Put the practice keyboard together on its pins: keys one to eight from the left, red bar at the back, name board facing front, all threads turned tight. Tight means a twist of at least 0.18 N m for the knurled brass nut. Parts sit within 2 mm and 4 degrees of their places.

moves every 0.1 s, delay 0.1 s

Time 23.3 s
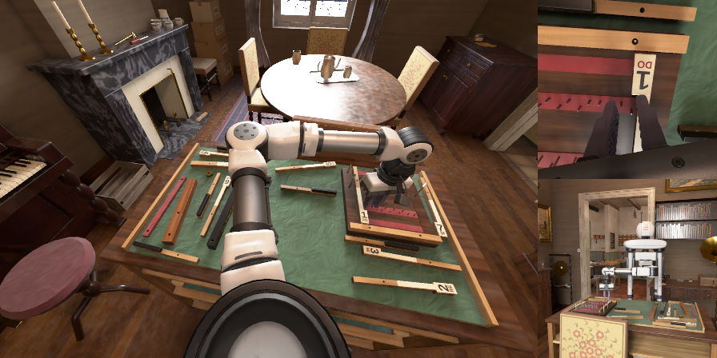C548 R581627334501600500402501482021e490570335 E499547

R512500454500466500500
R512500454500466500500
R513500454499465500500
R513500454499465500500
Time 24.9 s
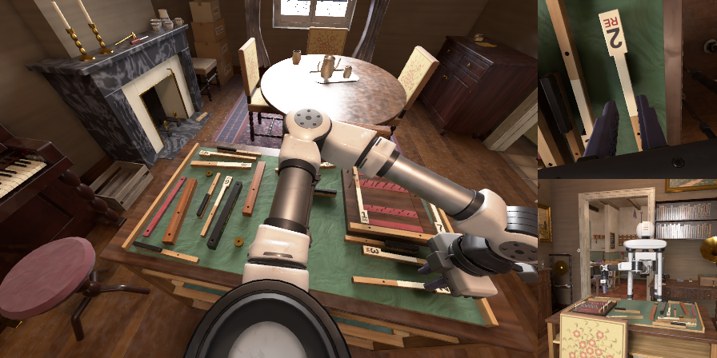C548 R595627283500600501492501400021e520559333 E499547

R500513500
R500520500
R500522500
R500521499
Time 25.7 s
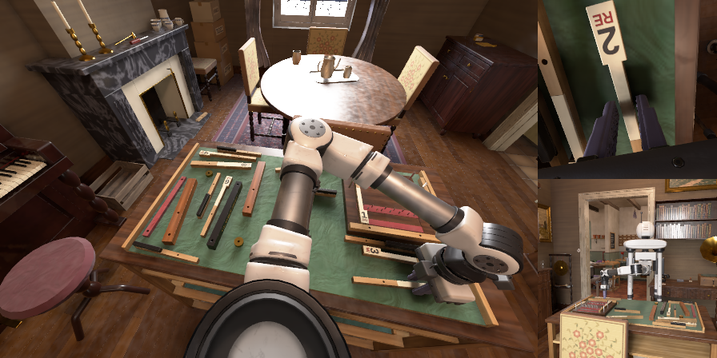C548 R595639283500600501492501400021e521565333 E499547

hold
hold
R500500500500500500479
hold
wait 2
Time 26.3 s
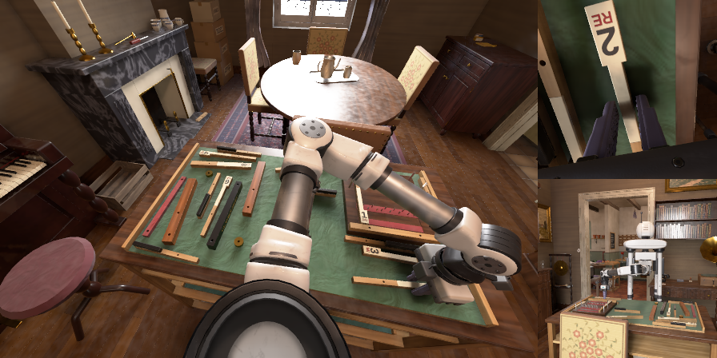C548 R595640283500600501492501400021e521566333 E499547

hold
hold
R500495500
R500487501
R499471505500504500500
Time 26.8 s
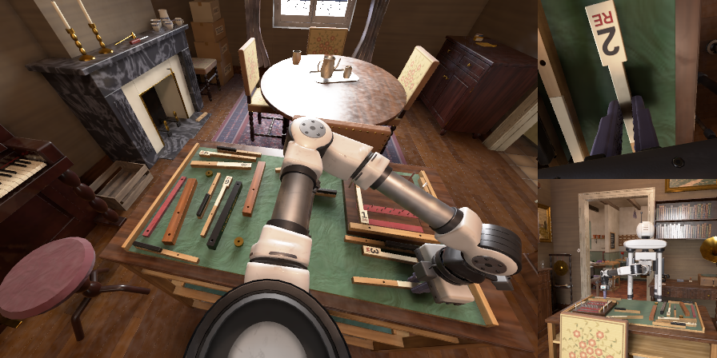C548 R595639283500600501492501400012e521565333 E499547

R498451512500509500500e485482500
R497445523500516500500
R495454534500525500500
R493470542500532501500
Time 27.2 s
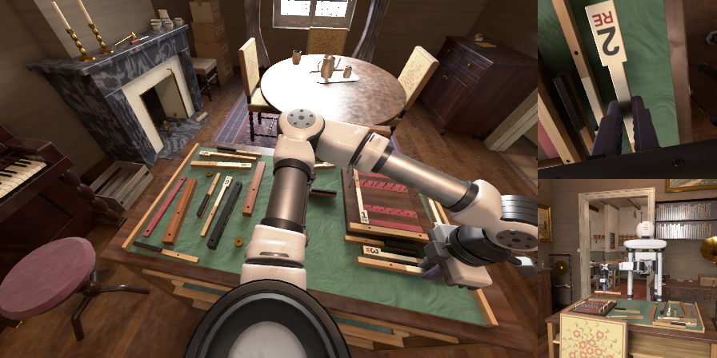C548 R594622289501600501479501402012e515559333 E499547

R492487547500535501500
R492498549500536500500
R492501550500537500500
R492500550501538500500
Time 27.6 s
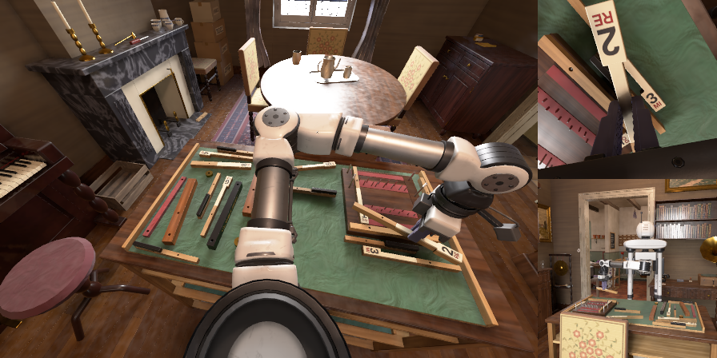C548 R591614308500600500435500424012e504561335 E499547

R492500550501538500500
R492501549501537500500
R492502549501537500500
R493510545501534500500
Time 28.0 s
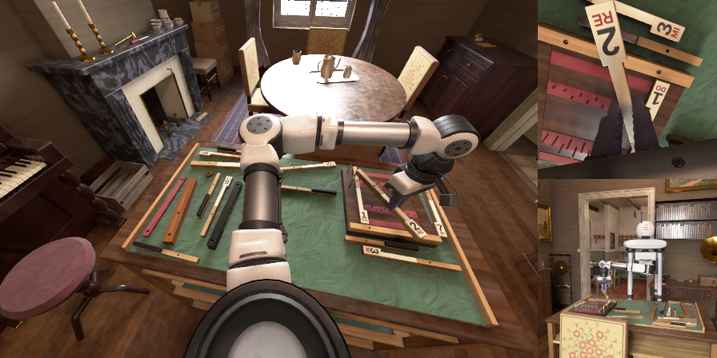C548 R587614329501600500405501470012e497566336 E499547

R494523538500529500500
R496528527500522500500
R497523515501513500500e498516501
R499513506501506500500
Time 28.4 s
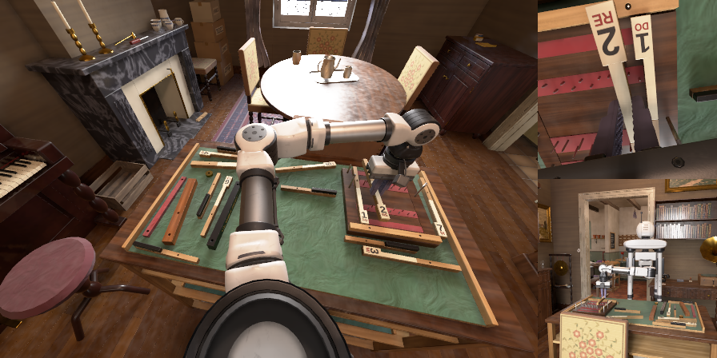C548 R584622345501600500401501512012e494572336 E499547

hold
hold
R500500500
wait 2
R500501500500499500500
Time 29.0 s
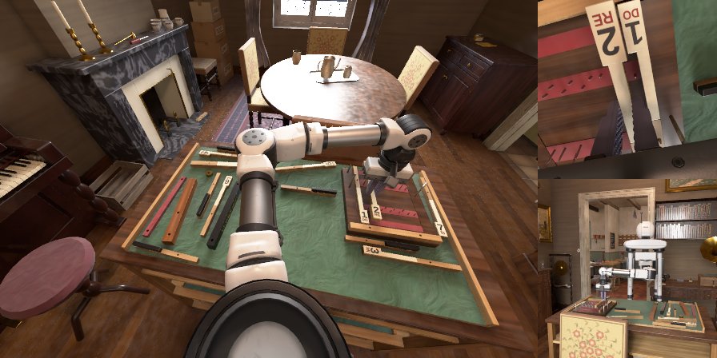C548 R584625347501600501401501517012e494574336 E499547

R500503499
R500505499
R500507500
R500509500
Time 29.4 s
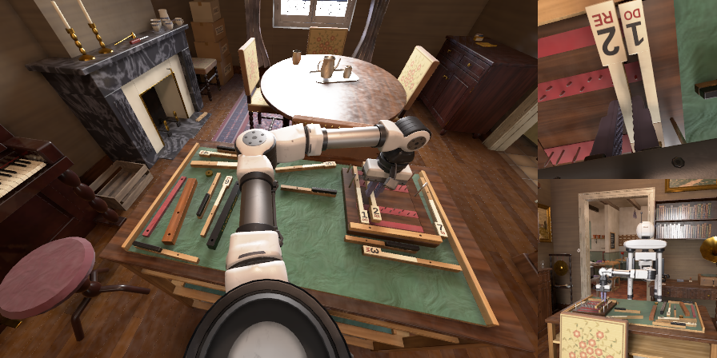C548 R584626347501600501401501516012e494575336 E499547

R500511500
R500513500
R499512500
R499508500
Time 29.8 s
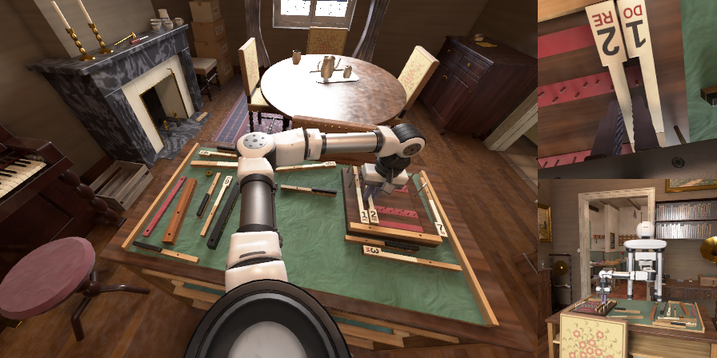C548 R584631347501600500401501516012e494577336 E499547

R500504500
R500502500500501500500
hold
hold
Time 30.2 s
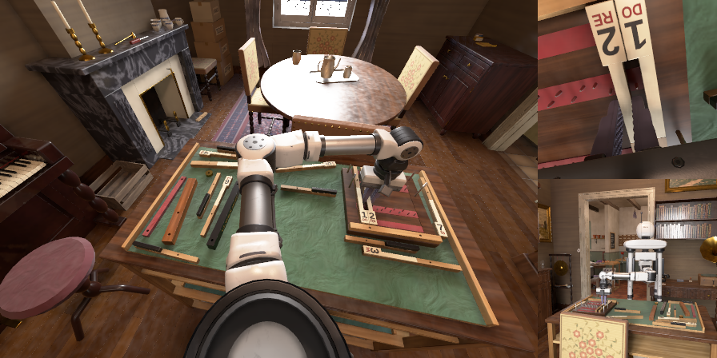C548 R584633347501600500401501517012e494578336 E499547

R500501500500500500510
R500501500500500500505
hold
hold
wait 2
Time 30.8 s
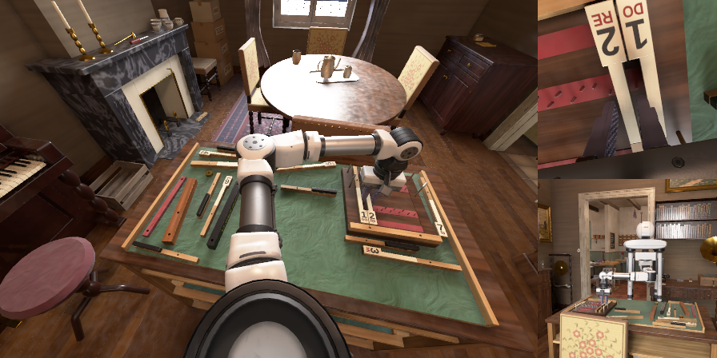C548 R584633347501600500401501517022e494578336 E499547

hold
hold
R500494500
R500487499500499500504
R501483497500497500500
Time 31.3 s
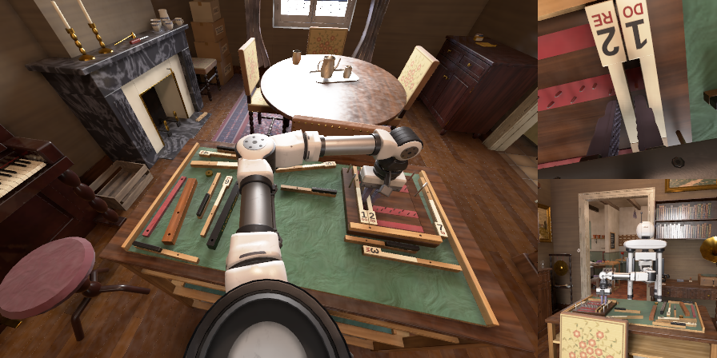C548 R584632347501600500401501517017e494578336 E499547

R503484492500493500500
R507491483500484500500
R510497475500476500500
R512500468500469500500
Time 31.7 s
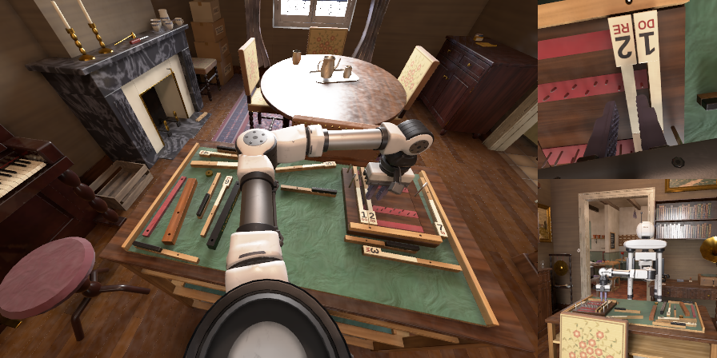C548 R585626343501600501400501504021e495574336 E499547

R513500463500465500500
R514500461500463500500
R514500460499463500500
R514500461499463500500
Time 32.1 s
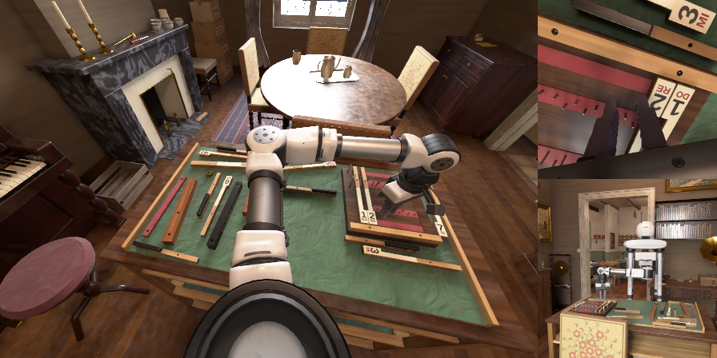C548 R591626328500600501410501457021e501573336 E499547

R514500461500463500500e521498499
R514500461500463500500e524499498
R514500462500464499500
R512500468500469499500
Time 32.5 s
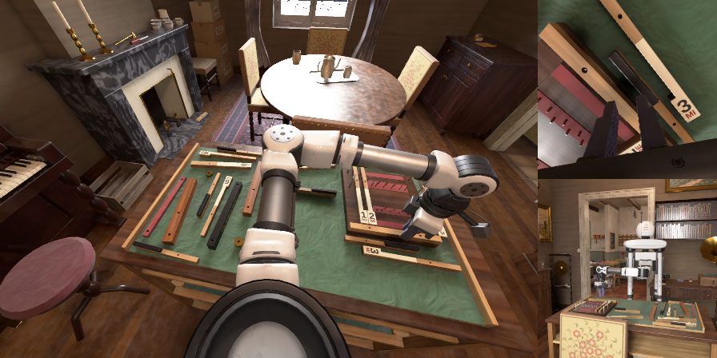C548 R597627311500600501445501416021e510572336 E499547

R509500475499475500500
R506500484499484500500
R503500492500491500500
R501500497
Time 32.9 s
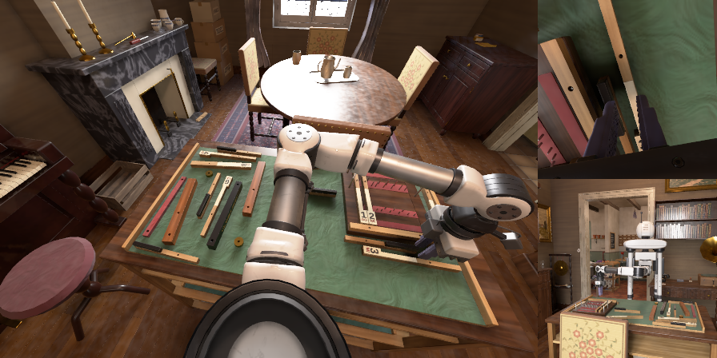C548 R601627300500600500479500402021e518570335 E499547

hold
hold
hold
R500506500
R500513500
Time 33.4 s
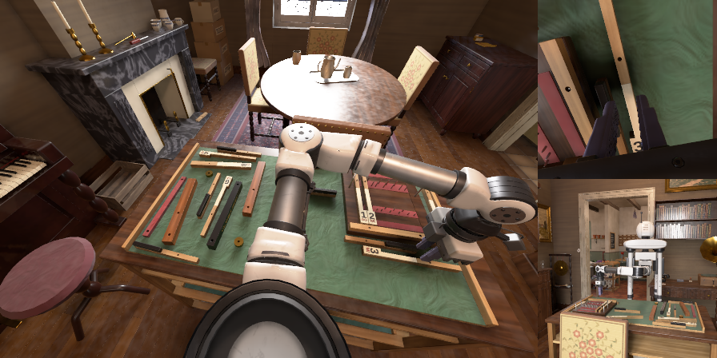C548 R601627299500600501482501402021e518570335 E499547

R500519500
R499522500
R500521500
R500518499
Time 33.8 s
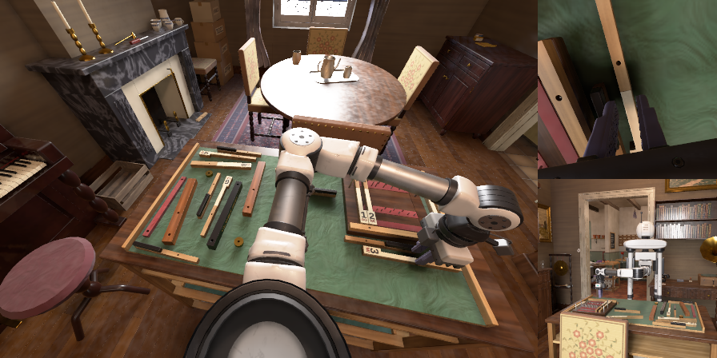C548 R601634299500600501482501402021e518574335 E499547

R500511500500500499500
R499507500
hold
hold
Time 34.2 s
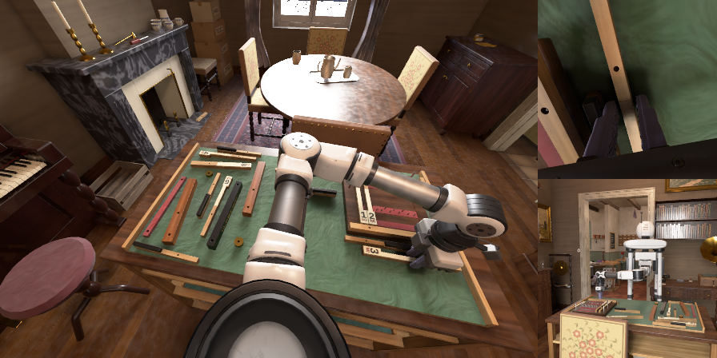C548 R601640299501600500482501402021e518576335 E499547

hold
R500500500500500500479
hold
hold
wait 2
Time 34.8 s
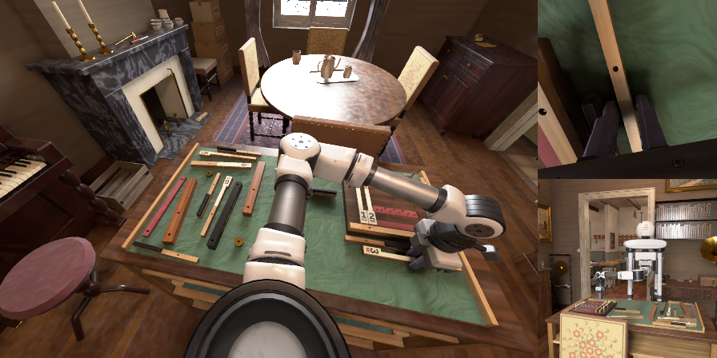C548 R601640299501600500482501402017e518577335 E499547

hold
R500497500
R500491500
R500481501
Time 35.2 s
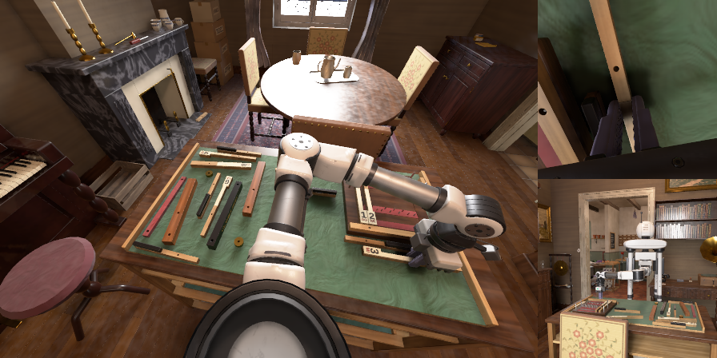C548 R601640299501600500482500402012e518576335 E499547

R500469502500498500500
R500467508500494500500
R498476515500488501500
R496488524500480501500
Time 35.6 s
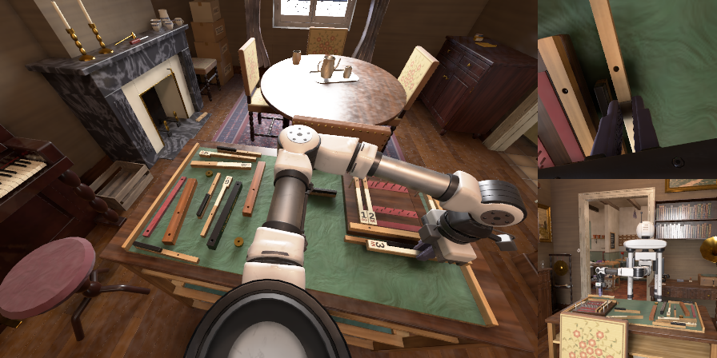C548 R601628301501600501486501401012e517571335 E499547

R495495533500473500500e486500502
R494499538500469500500
R493500540500467500500
R493501540500466500500
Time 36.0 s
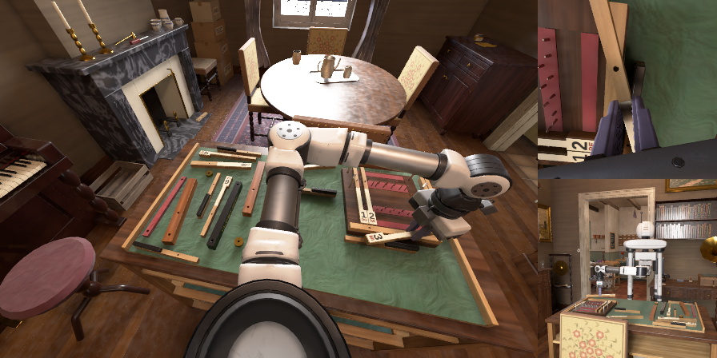C548 R599625314500600500523500403012e511569336 E499547

R494500540500466500500
R494500541501466500500
R494500541501466500500
R493500541501466500500
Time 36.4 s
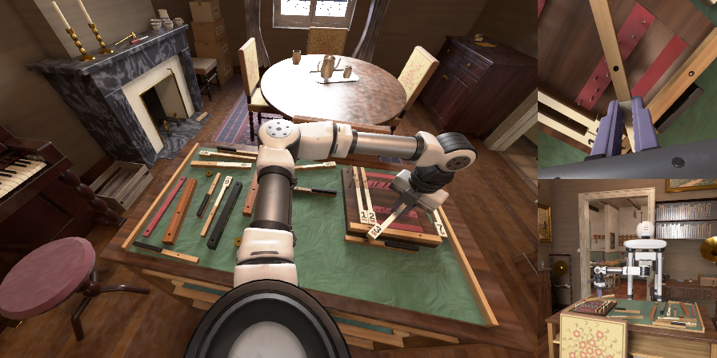C548 R596625331500600500567500426012e506568336 E499547

R493500540501467500500
R495500535501471499500
R496500529500476499500
R497500521500483500500
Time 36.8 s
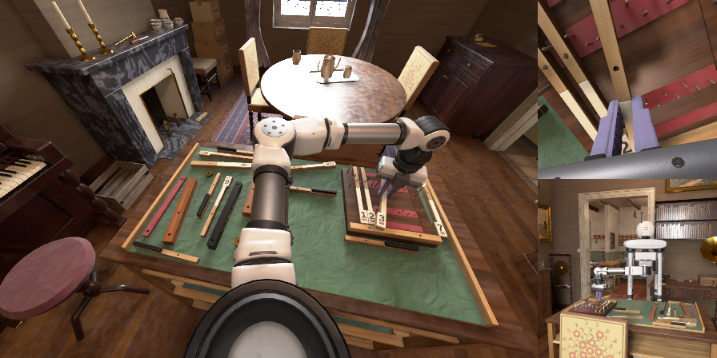C548 R594625347501600500594500466012e504568336 E499547

R498500512500490500500
R499500504501496500500
R500500501
R500500500500500500500
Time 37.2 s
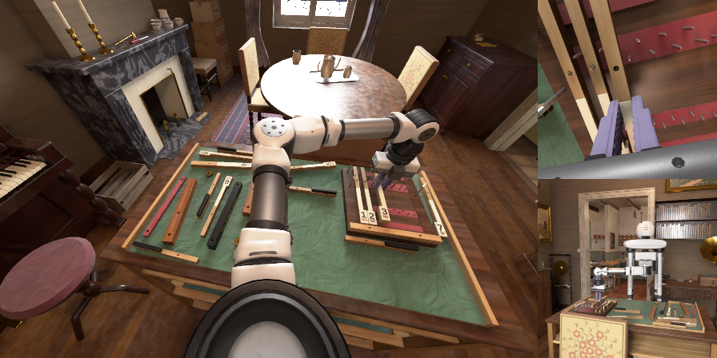C548 R593625353501600500599499483012e503568336 E499547

hold
hold
R500501500
R500502500500499501500
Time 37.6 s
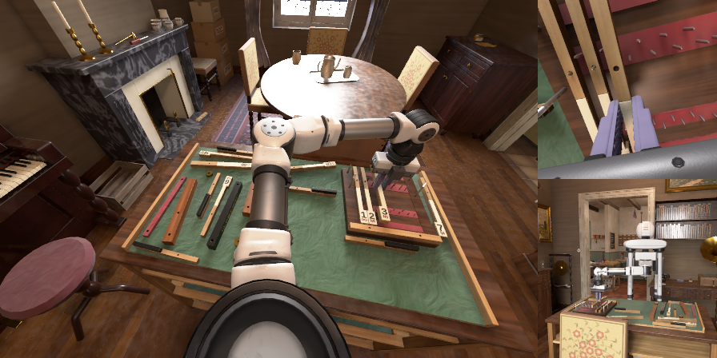C548 R593625354501600500599499483012e503568336 E499547

R500504500
R500505500
R500508499
R500510499
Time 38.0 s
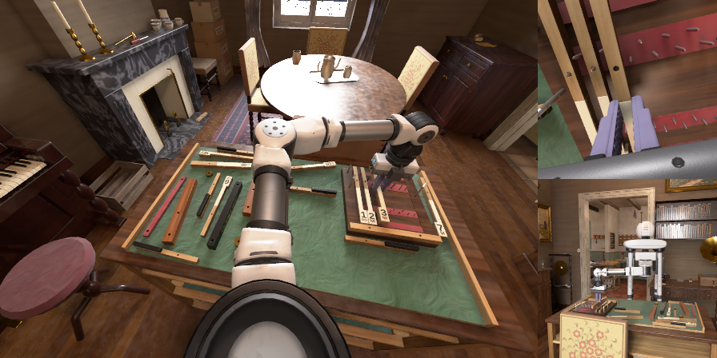C548 R592627354500600501599500484012e504568336 E499547

R500512500
R499512500
R499510500500501500500
R500507500
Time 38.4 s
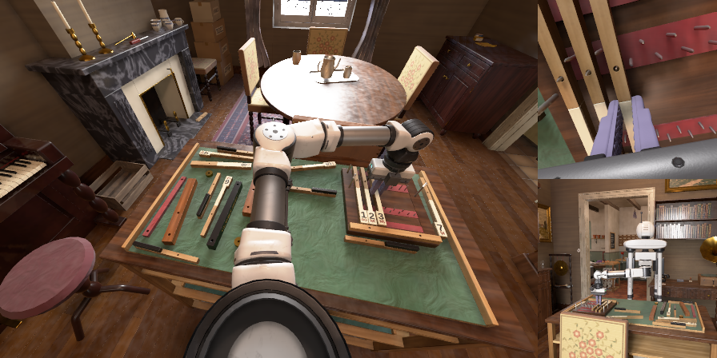C548 R592632353500600501599500484012e504570336 E499547

hold
hold
R500501500500500500510
R500501500500500500505
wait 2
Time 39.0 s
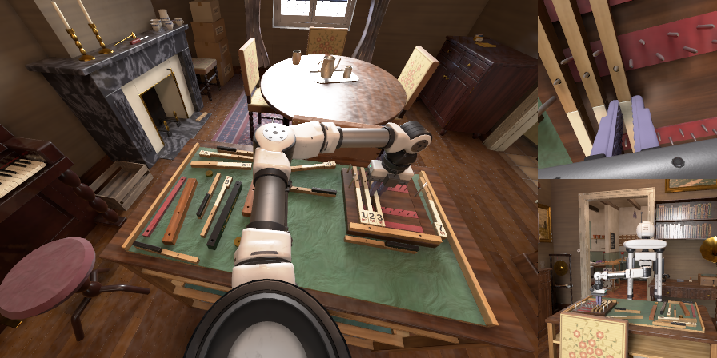C548 R592633354500600500599500483012e504571336 E499547

hold
hold
R500493500
R500484500500500500510
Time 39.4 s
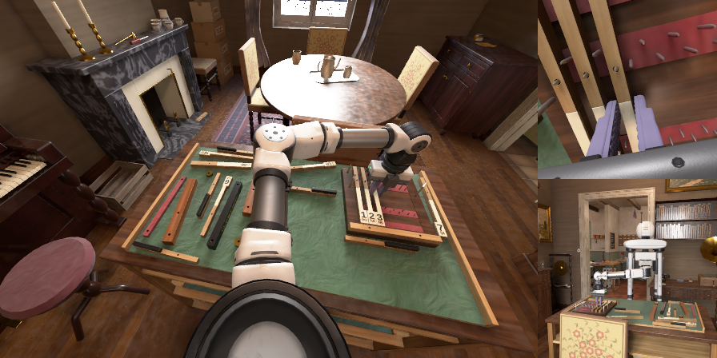C548 R592634353500600500599500483017e504571336 E499547

R497469502500501500500
R492460504500503500500e493484498
R480465509500506500500
R466478514499511500500
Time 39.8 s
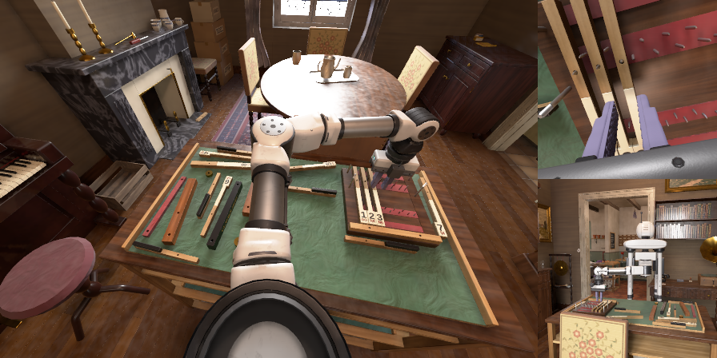C548 R591622354500600501598500481027e502566336 E499547

R453490520499515500500
R446497523500518500500
R442500525500520500500
R441501525500520500500
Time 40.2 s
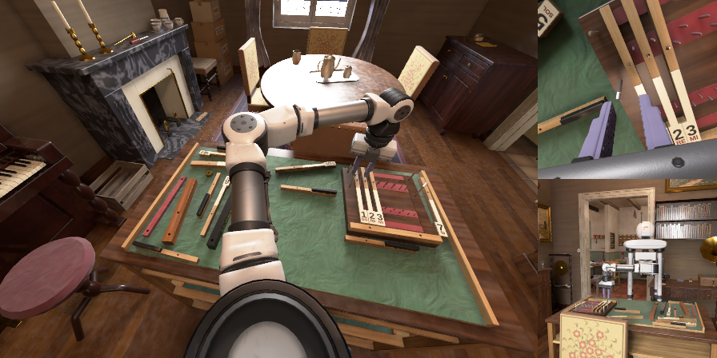C548 R573615362500600500592500461027e486564334 E499547

R440501525500520500500
R441500525500520501500
R441500525500520501500e465507487
R441500525499521500500
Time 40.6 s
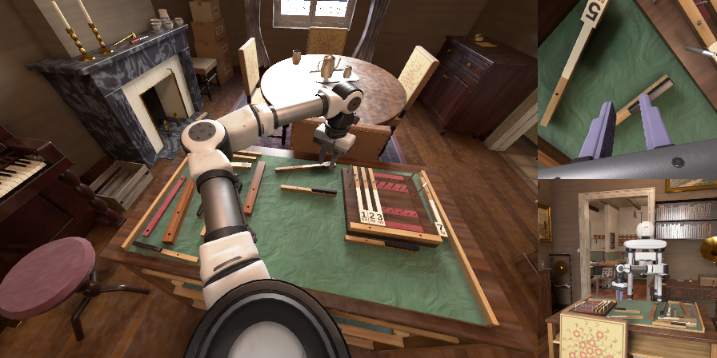C548 R547616373501600501577500436027e468566329 E499547

R440500525499521500500
R440500525500520500500
R441500525501520501500
R441500525500520501500
